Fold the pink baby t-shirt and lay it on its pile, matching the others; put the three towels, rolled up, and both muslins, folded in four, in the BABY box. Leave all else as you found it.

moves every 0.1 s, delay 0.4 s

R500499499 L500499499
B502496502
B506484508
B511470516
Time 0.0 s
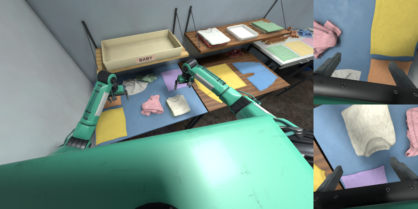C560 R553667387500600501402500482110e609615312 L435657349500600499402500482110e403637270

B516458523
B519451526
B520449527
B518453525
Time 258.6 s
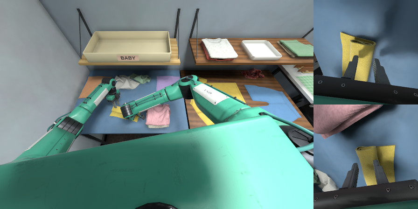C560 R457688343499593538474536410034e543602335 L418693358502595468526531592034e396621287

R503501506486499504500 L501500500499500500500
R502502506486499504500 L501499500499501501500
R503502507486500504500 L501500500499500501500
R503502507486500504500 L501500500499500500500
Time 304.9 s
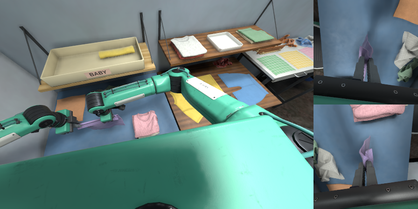C560 R432647316490598516526518405005e526591336 L388648301501598518472483595008e339561220

hold
hold
hold
hold
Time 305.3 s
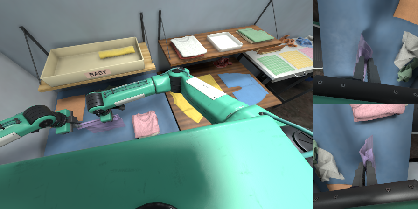C560 R432647316490598516526518405005e526591336 L388648301501598518472483595008e339561220

hold
hold
hold
hold
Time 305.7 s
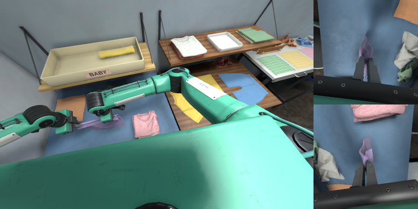C560 R432647316490598516526518405005e526591336 L388648301501598518472483595008e339561220

hold
hold
hold
hold
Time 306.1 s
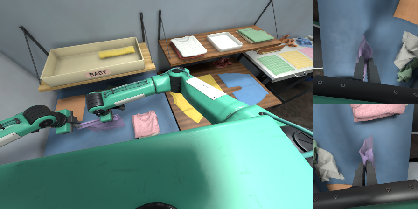C560 R432647316490598516526518405005e526591336 L388648301501598518472483595008e339561220

hold
hold
hold
hold
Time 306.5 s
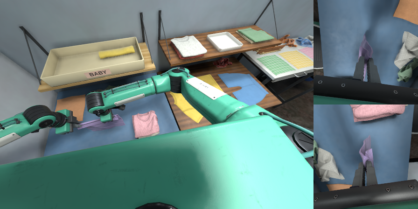C560 R432647316490598516526518405005e526591336 L388648301501598518472483595008e339561220

hold
hold
hold
hold
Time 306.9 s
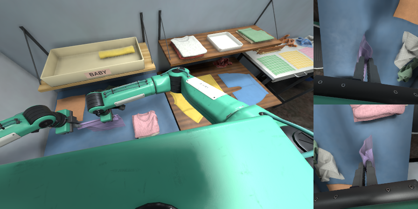C560 R432647316490598516526518405005e526591336 L388648301501598518472483595008e339561220

hold
hold
hold
hold
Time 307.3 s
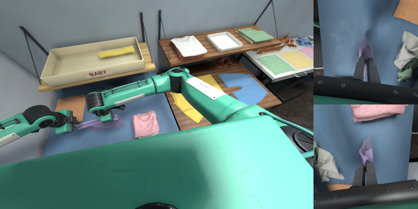C560 R432647316490598516526518405005e526591336 L388648301501598518472483595008e339561220

R506500486499500499500 L505500487499500500500
R509501473498500499500 L509500474498500500500
R509501471498500499500 L509500471498500500500
R508500476498500499500 L508501476
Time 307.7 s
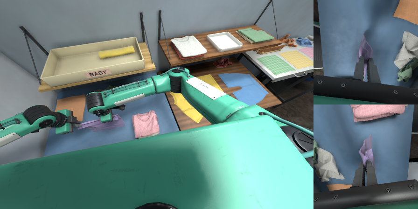C560 R432647316490598516526518405005e526591336 L388648301501598518472483595008e339561220

R506501484 L506502484499500500500
R504502491 L505503491
R502505497499500500500 L502505497499500500500
R500509501 L500509502
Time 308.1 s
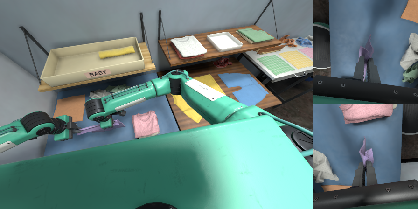C560 R434647307491599514527516405005e526593335 L391648292501599516472485595008e339558216

R499514505 L499514505
R499518508 L499517508
R498520512 L497520513
R496522517499500500500e499504498 L496522518499500500500
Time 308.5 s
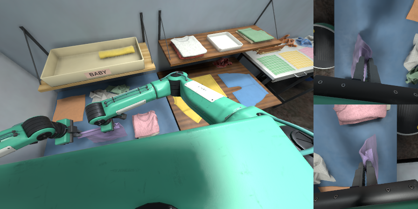C560 R435649304491599512527514405005e525595334 L392651289501599515472486595008e339557214

R494524523498500500500 L494524523
R493526528498500500500 L493526527499500500500e502520527
R493527529498500500500 L493527529498500500500e503521529
R493526529 L492525530
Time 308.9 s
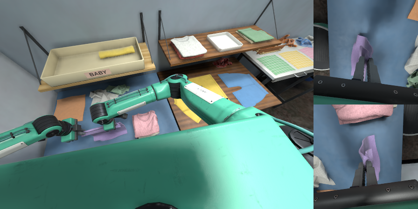C560 R434658308491599512527514405005e526598333 L391659294502599514472487595008e339563219

R492526529499500500500 L492525529499500500500
R492526529499500500500 L492525529499500500500
R492526529499500500500 L492526529499500500500
R492524528499500500500 L493524528499500500500
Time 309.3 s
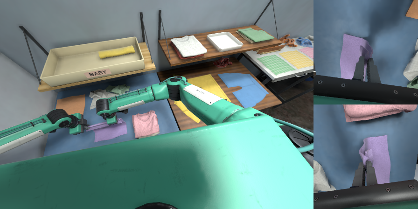C560 R431670320492599509527511404005e526600331 L388671306502599511472490596008e340572230

R493522525499500500500 L494522526499500500500
R494519522499500500500 L494518522499500500500
R496515519499500500500 L495515518499500500500
R496512514499500500500 L496512515
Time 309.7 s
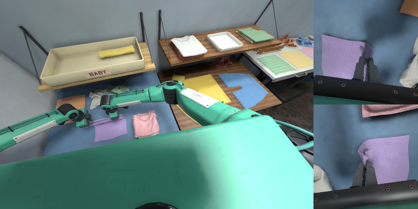C560 R427682334493600507527509404005e522603327 L384683319503600509472492596008e343581241

R497510511499500500500e482496489 L498510512499500500500
R498507509e483494491 L498507509
R499503506e489497494 L500503505
Re494500497 L501500501
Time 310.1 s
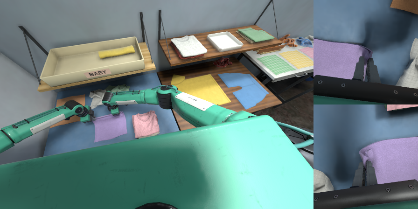C560 R424690343494600505527506404005e515605322 L381691329504600507472494596008e348588250

hold
hold
hold
hold
